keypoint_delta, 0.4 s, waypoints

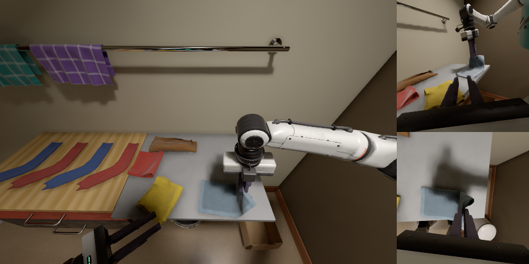R 155 449 211, 15 99 -2, 98 -15 -13, 7. L -133 468 115, 81 11 58, 58 0 -81, 26. Base. Head 0 42. Camera 1304, 0 67 74, 100 0 0

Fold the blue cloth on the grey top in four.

R445500507541494494531488495 L500500500 B500500500
